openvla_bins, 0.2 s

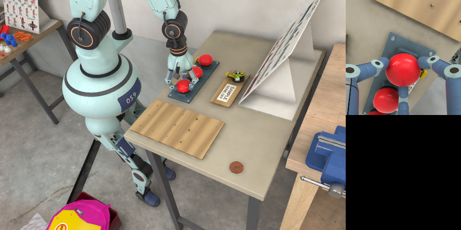R 41 -121 1074, 14 66 74, -77 -39 50, 52, tips 0 -34 146, 30 17 146, -29 17 146. Base. Camera 744, -16 -67 -72

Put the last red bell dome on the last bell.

128 129 128 139 188 193 67 128 128 128 128 128 128 128 128 128 128 128 128
